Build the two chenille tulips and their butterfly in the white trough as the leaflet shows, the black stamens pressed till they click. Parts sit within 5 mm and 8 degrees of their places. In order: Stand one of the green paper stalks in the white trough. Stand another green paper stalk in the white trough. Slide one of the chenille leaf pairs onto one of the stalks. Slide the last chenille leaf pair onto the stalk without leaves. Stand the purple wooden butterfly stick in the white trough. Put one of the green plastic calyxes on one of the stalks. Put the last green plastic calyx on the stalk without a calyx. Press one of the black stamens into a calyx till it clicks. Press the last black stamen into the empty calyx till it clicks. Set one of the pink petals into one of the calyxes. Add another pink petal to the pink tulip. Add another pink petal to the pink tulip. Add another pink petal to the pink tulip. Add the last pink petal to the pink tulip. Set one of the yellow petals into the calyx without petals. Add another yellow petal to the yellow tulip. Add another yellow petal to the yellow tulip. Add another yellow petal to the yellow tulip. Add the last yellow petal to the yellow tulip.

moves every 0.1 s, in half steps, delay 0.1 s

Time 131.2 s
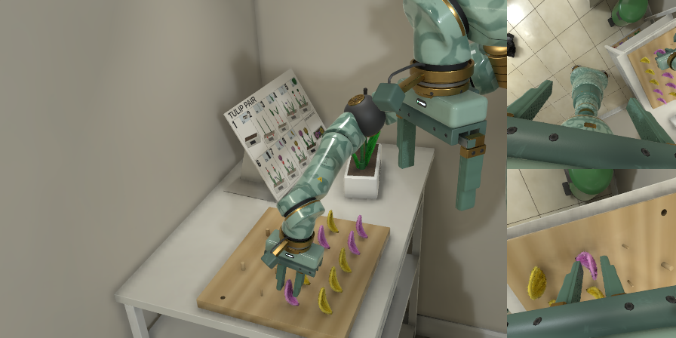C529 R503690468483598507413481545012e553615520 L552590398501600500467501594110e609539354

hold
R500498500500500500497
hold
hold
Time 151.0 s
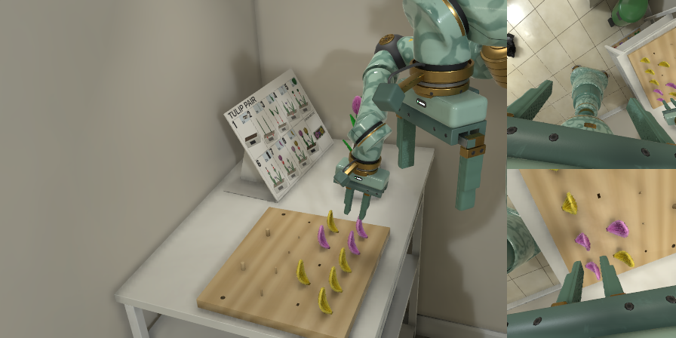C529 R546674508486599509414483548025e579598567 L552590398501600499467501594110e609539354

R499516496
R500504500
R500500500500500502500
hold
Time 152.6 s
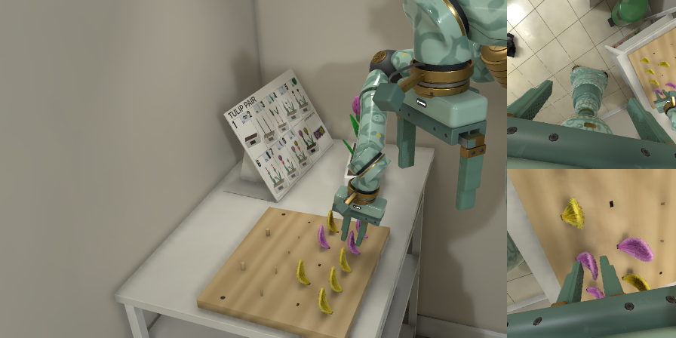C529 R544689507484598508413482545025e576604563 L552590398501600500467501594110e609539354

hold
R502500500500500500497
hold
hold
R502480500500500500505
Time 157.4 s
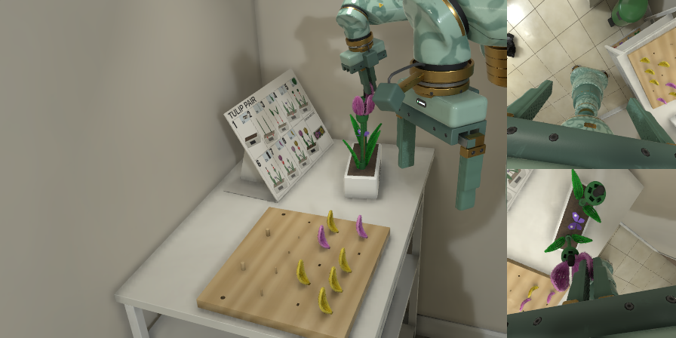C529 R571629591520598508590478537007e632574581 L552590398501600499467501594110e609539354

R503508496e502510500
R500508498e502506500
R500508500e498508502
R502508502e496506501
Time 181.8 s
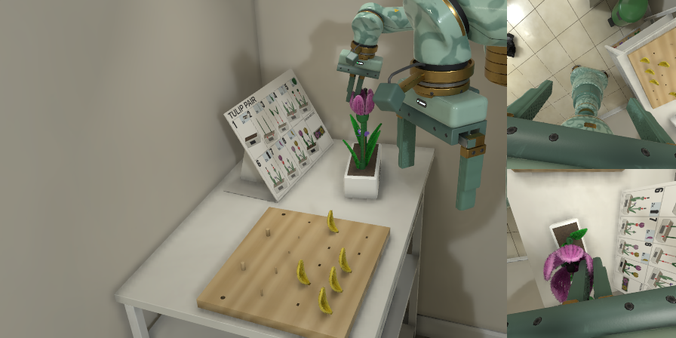C529 R558634590478597505407477528007e641582579 L552590398501600500467501594110e609539354

hold
hold
hold
R500500500500500500515
hold
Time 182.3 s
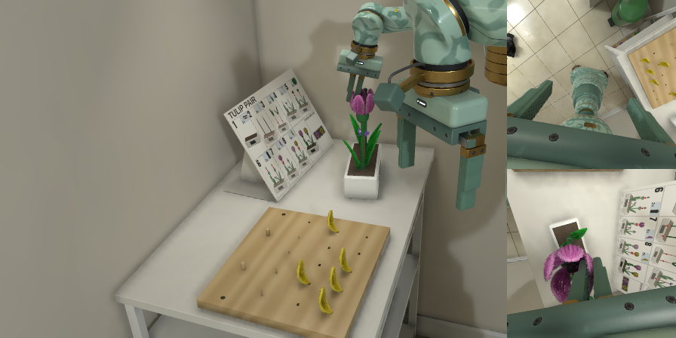C529 R558634590478597505407477528007e641582579 L552590398501600500467501594110e609539354

hold
hold
hold
hold
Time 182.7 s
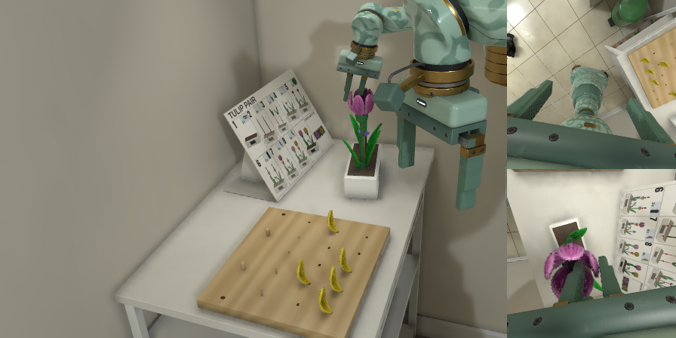C529 R558634590478597505407477528022e641582579 L552590398501600499467501594110e609539354

hold
hold
R502494498
R507476497
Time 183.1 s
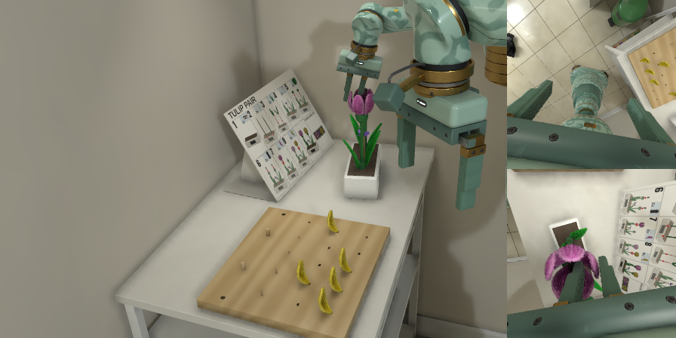C529 R558634590478597505407477528022e641582579 L552590398501600499467501594110e609539354

R511456496
R510438488
R503430472e496480499
R488452441498502498500
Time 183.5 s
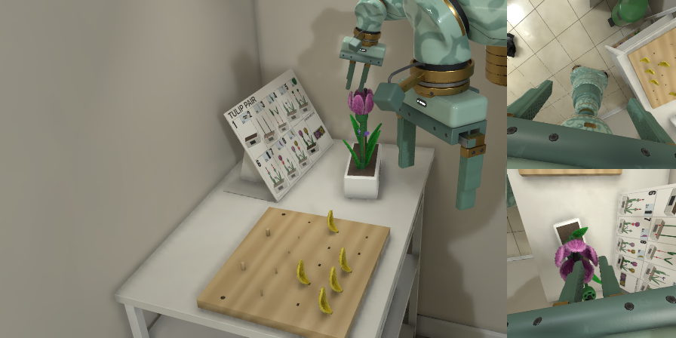C529 R560624588478597506407477528022e643578579 L552590398501600499467501594110e609539354

R476482413498504498500
R470506400500504498500
R469520397500504500500e450514510
R469528395500504500500e439518510
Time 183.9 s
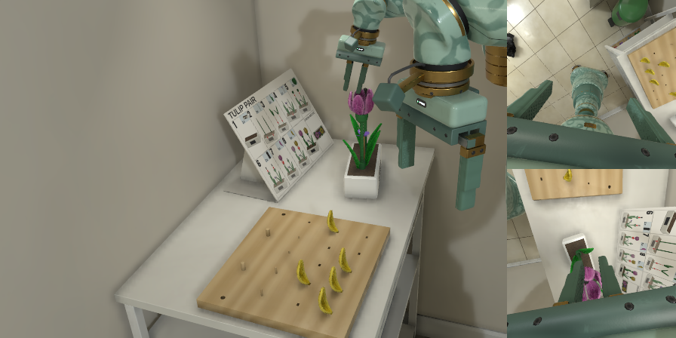C529 R554621569479598506407478530022e637576580 L552590398501600499467501594110e609539354

R471532398500504500503e430514506
R470536400
R470536400498502500500
R470538400498504500500
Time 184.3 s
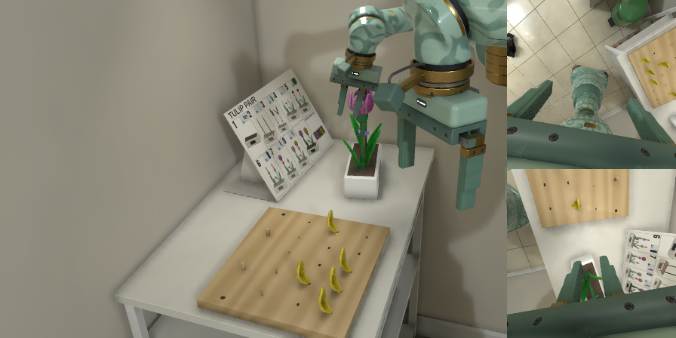C529 R548628547480598507408479533025e622580582 L552590398501600499467501594110e609539354

R472542402500504500500
R472544402500504500500
R472544402
R472546402498502500500
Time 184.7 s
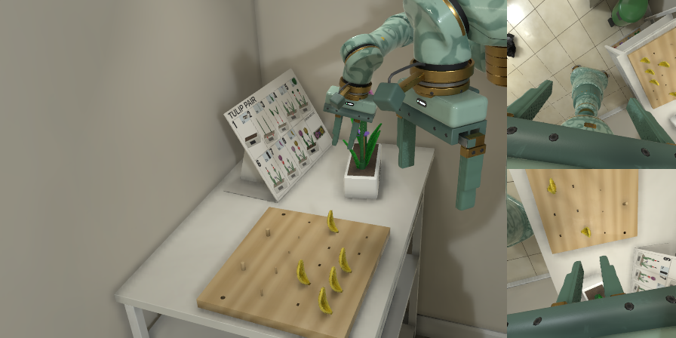C529 R542638525481598507409480536025e600582578 L552590398501600499467501594110e609539354

R472546402500504500500
R472546402500504500500
R472548404e412526434
R473550406498502500500
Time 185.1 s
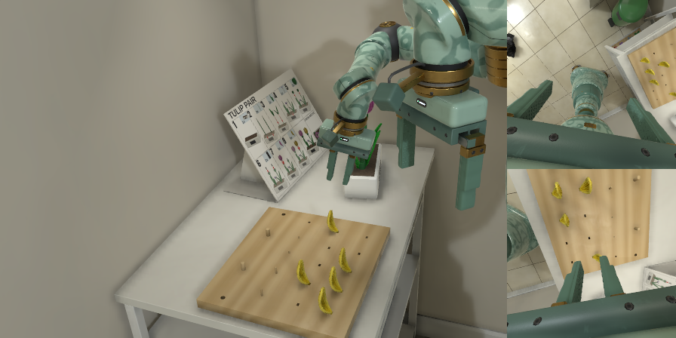C529 R536649504482598508410481538025e577589567 L552590398501600499467501594110e609539354

R473550406498504500500
R473552406
R473552406500502500500
R473554408500504500500
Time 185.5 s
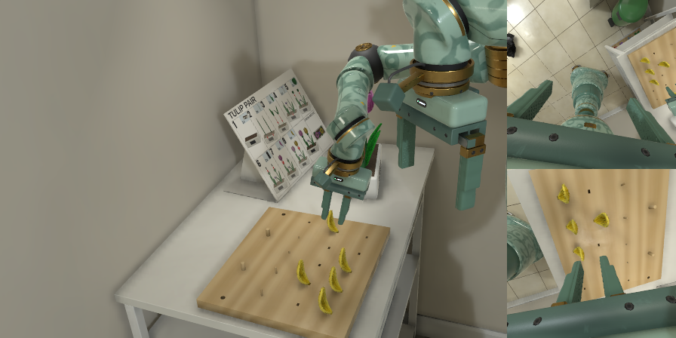C529 R530660483484598508410482540025e561596549 L552590398501600499467501594110e609539354

R475556411
R477556417498502500500
R480556428
R484544451498502502500
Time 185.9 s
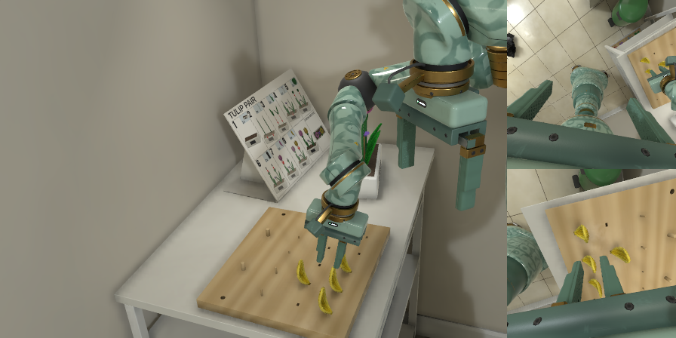C529 R525673464485599508411483543025e552604529 L552590398501600499467501594110e609539354

R490532474
R495516491
R498504500
hold
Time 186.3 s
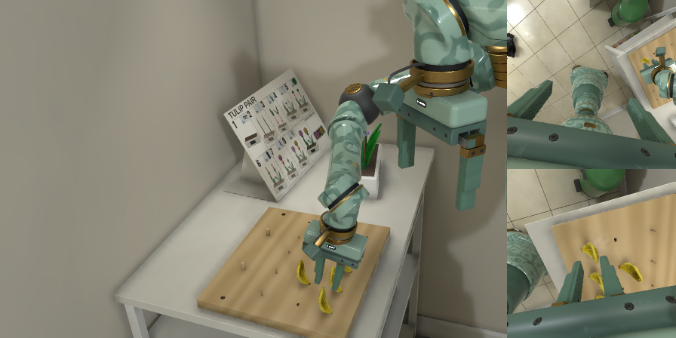C529 R523679458484598508412483544025e551609521 L552590398501600499467501594110e609539354

hold
hold
R495514505
R490530511498500500500
R490540509
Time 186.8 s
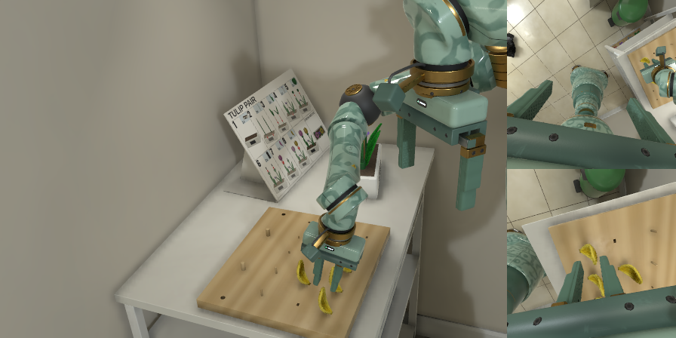C529 R522681459484598507412483544025e551610521 L552590398501600500467501594110e609539354

R493542505
R498534502
R498520502
hold
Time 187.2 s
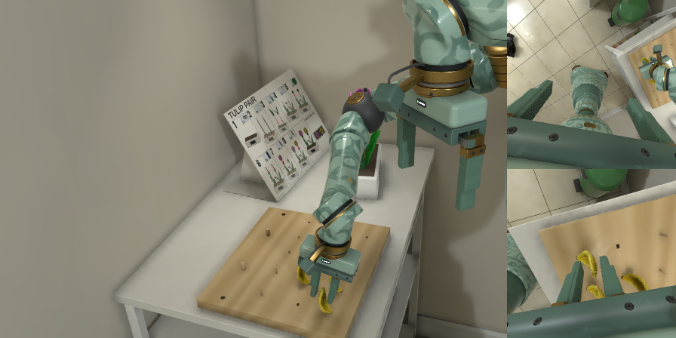C529 R520689460485599507412483544025e553614521 L552590398501600500467501594110e609539354

hold
R500498500500500502482
hold
hold
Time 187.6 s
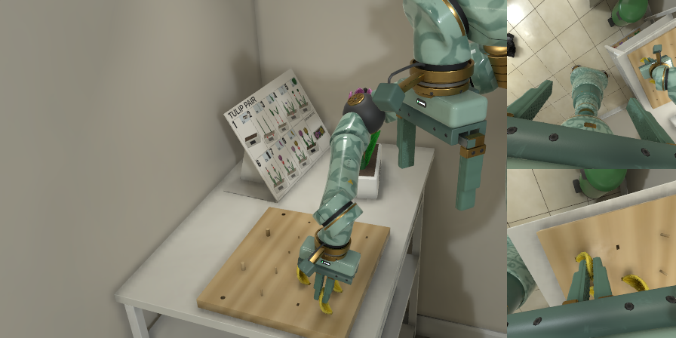C529 R520690460484598506412483544007e553614521 L552590398501600500467501594110e609539354

R502500500500500500497
hold
hold
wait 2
R500476500
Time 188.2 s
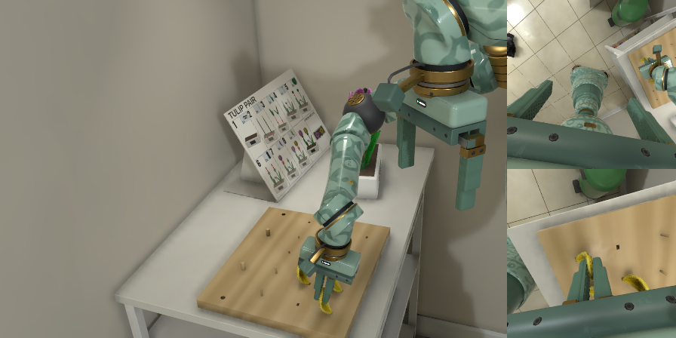C529 R520690460484598506412482544007e553615521 L552590398501600500467501594110e609539354

R502450502498502500500
R508424515498510500500
R513408533500522500500
R520408552500536498500
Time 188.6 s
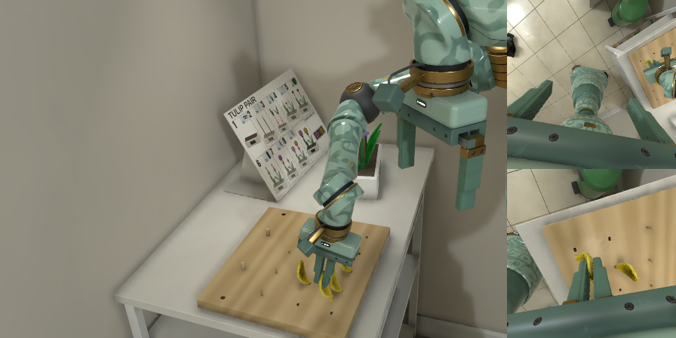C529 R521677462484598506414483548007e552609524 L552590398501600500467501594110e609539354

R527414569500546498500
R529420580502552500500
R531426582502556500500
R534430585500558498500
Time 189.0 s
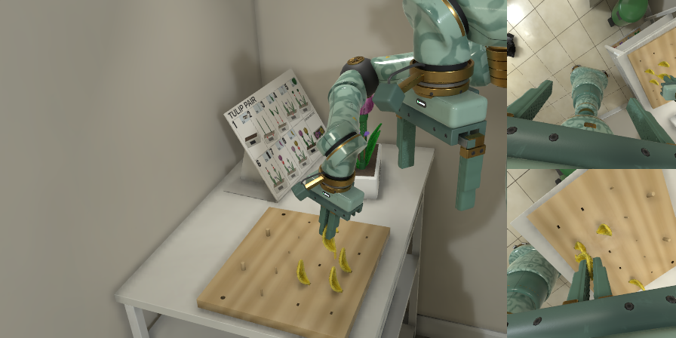C529 R527659478487598512436482575007e554599537 L552590398501600500467501594110e609539354

R536432589500560498500
R535434591502562498500
R535436591502562498500
R537438591502562498500
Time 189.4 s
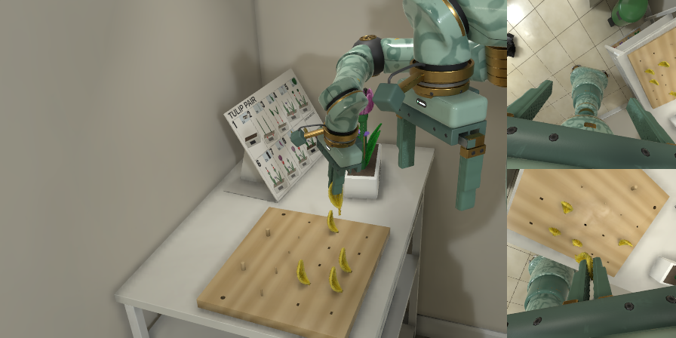C529 R534644497494598516475483595007e562592552 L552590398501600500467501594110e609539354

R539442592502564498500
R539442594502566498500
R539444594500564498500
R539446594500564498500
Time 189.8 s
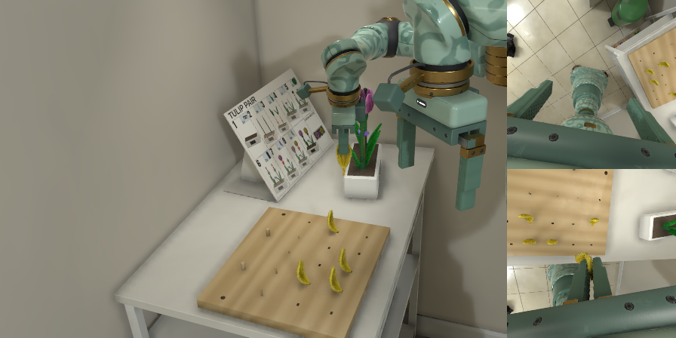C529 R542632517502598518521482596007e576586566 L552590398501600500467501594110e609539354

R539448596503566496500
R539450596503568496500
R539452596500568498500
R541456594500568498500e583480526
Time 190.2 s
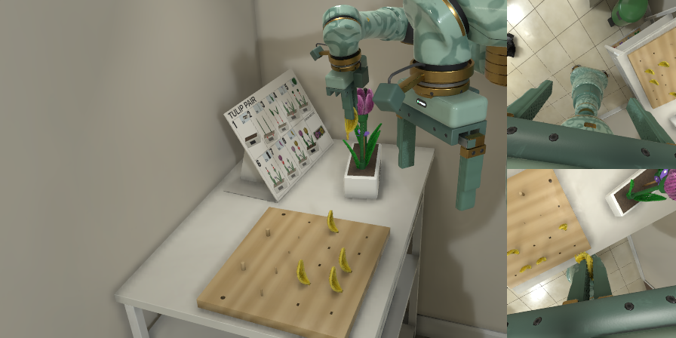C529 R550621537511598515564481574007e593582576 L552590398501600500467501594110e609539354

R540458598500570498500e584468520
R540462598501568496500e581460514
R540464600503570496500e576456507
R538468600502570498500e569452499
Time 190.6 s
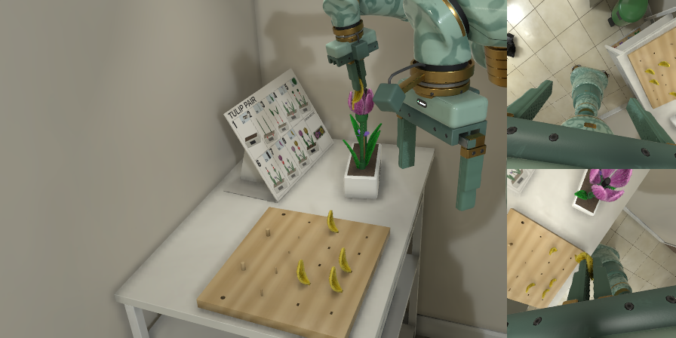C529 R559612559519598506592480533007e611576580 L552590398501600500467501594110e609539354

R540472600502570498500e564452495
R540478600500570498500e552454491
R538486600500570498500e542464491
R538498602502572498500
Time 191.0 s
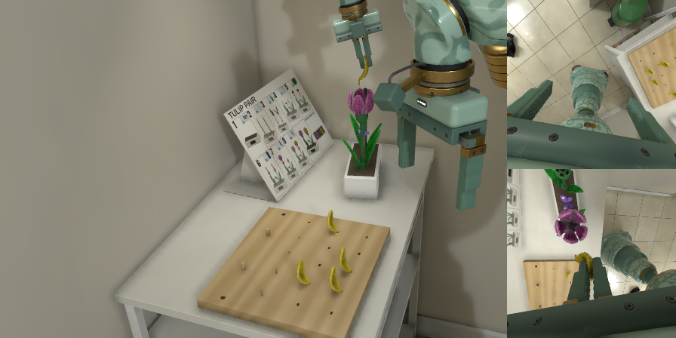C529 R567606581520598496596479481007e625566580 L552590398501600500467501594110e609539354

R538512602502572498500
R535534595500566498500
R530556584500558498500
R522574561502542498500
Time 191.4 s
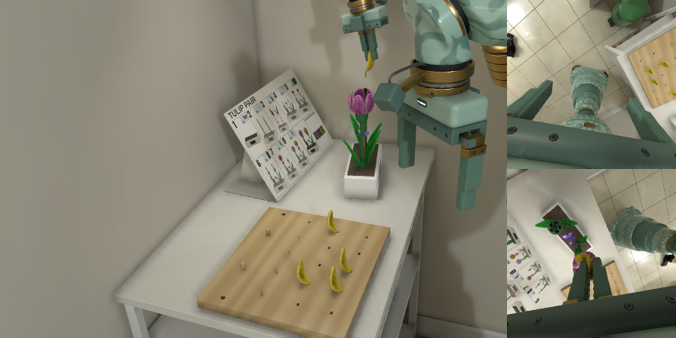C529 R575611602516598485573478435007e630566579 L552590398501600500467501594110e609539354

R514582539502528498500
R505564519502514500500e501544506
R501540506502504500500e499530504
R500520502
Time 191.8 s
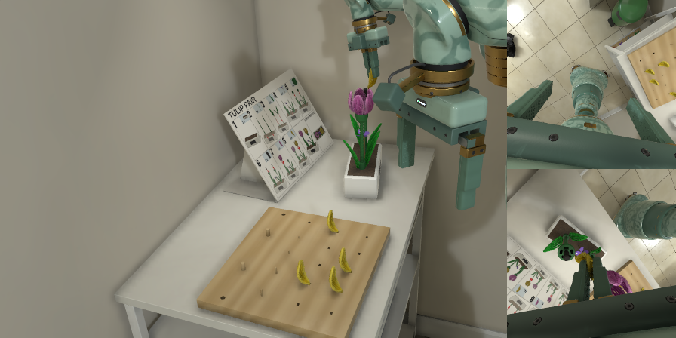C529 R577626609513598483560478423007e631575581 L552590398501600500467501594110e609539354

R500510500
hold
R502500500
hold
hold
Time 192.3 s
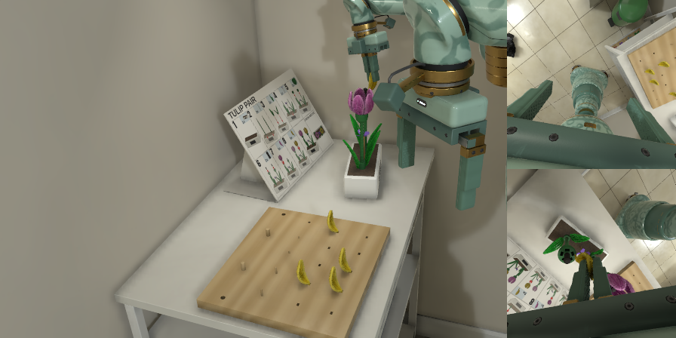C529 R577628609514598483560478423007e631577581 L552590398501600500467501594110e609539354

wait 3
R500500502
R501502504
R501502506498500500500
R501502508
R501504506498500498500
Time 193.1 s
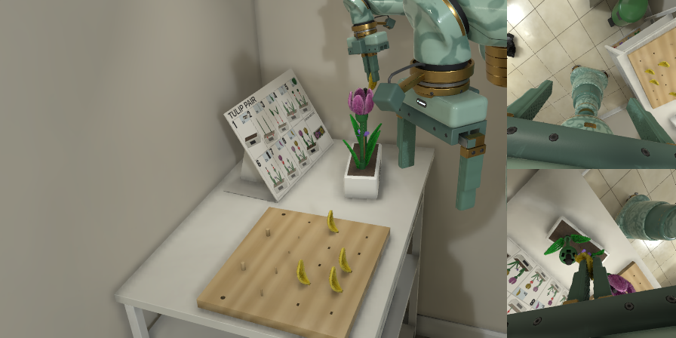C529 R577628610514598483560478423007e630577581 L552590398501600500467501594110e609539354

R500506502
R498506498
R496506497
R498508498
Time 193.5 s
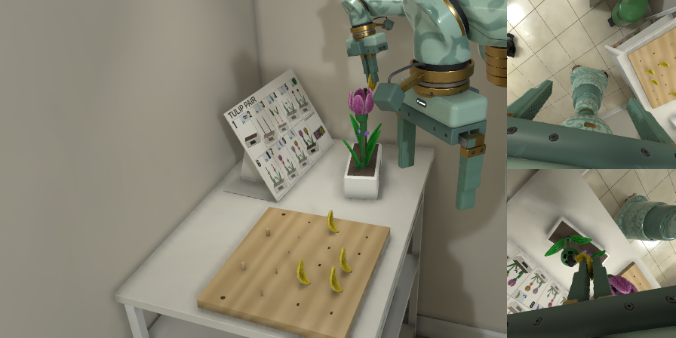C529 R577630611515597482560477423007e629578581 L552590398501600499467501594110e609539354

R500508500
R502508500
R502508500
R502506500
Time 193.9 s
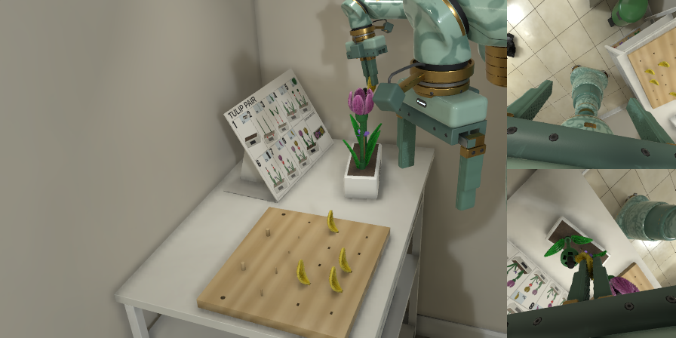C529 R577632611515597482560477423007e628579581 L552590398501600500467501594110e609539354

R500506500
R500508500
R500508500
R502506500
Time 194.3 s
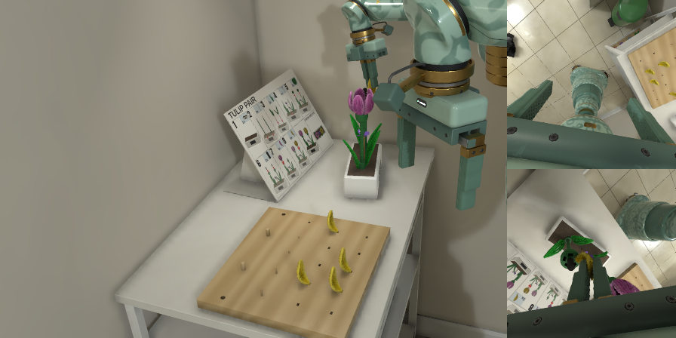C529 R577634611515597482560477423007e628579581 L552590398501600500467501594110e609539354

hold
R500498500
hold
R500500500
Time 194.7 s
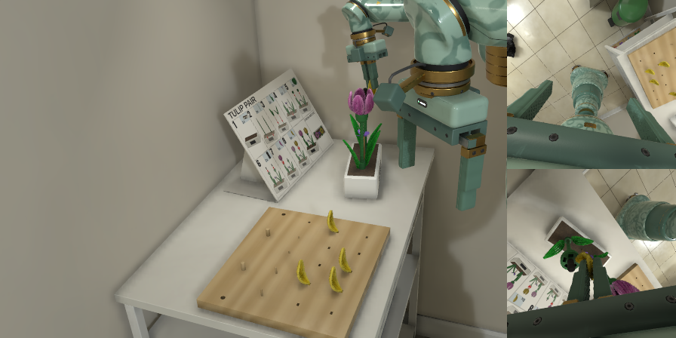C529 R577634611515597482560477423007e629580581 L552590398501600500467501594110e609539354

hold
hold
hold
hold
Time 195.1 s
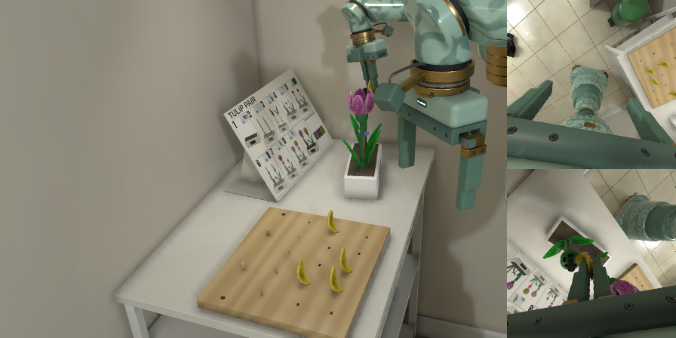C529 R577634611515597482560477423007e629580581 L552590398501600500467501594110e609539354

R502500500500498500515
hold
R500498498500500500500
R500498498
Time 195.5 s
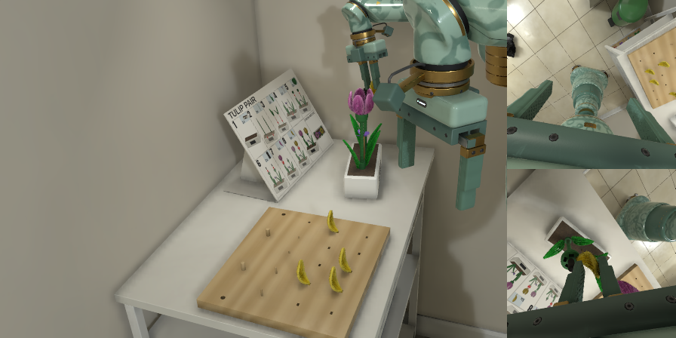C529 R577634611515597482560477424022e629579581 L552590398501600499467501594110e609539354

hold
hold
R497478504
R493454507
R490432498500494500500
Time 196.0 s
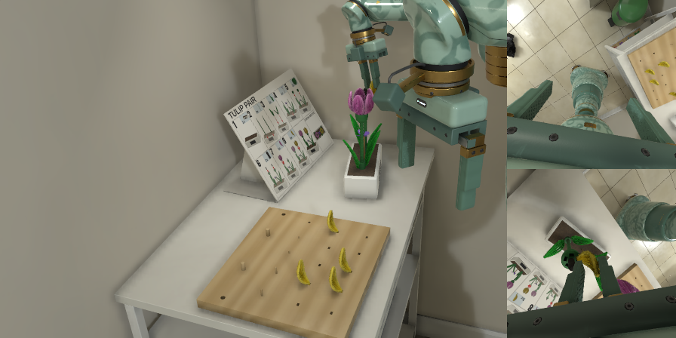C529 R577632611515597482560477423022e628578581 L552590398501600499467501594110e609539354

R489420484500484502500
R484436453500460502500
R477462421500438500500e507478495
R472490404500428500500
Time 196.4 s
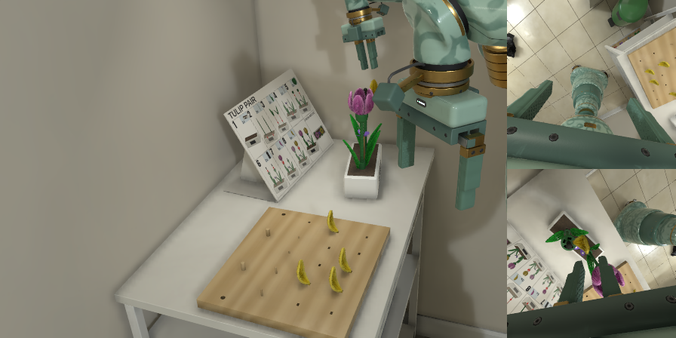C529 R574617607517597485571478434022e627570580 L552590398501600499467501594110e609539354

R468508399500424502500
R468520399498422502500
R470526402498424502503
R468532401500424502500e467520505
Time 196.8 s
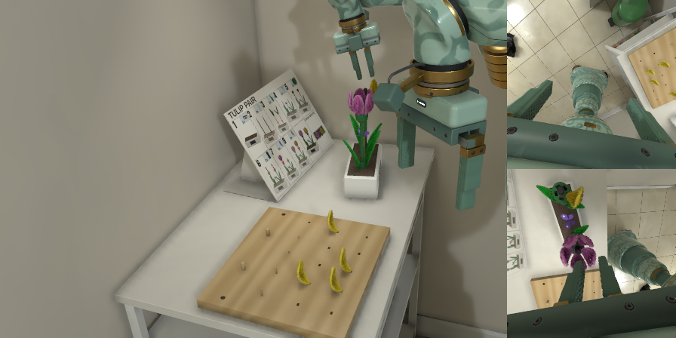C529 R567618586522598497596478482022e626569580 L552590398501600499467501594110e609539354

R468536401500426502500
R468538401498426502500
R468540403498426502500
R467542405498428502500
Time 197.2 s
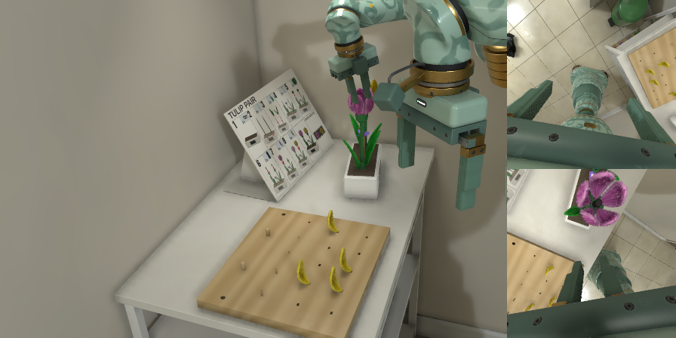C529 R560626564520598509590478537025e618573581 L552590398501600499467501594110e609539354

R468544403498428500500
R465546405498428502500
R466548403498428502500
R468548403498430502500
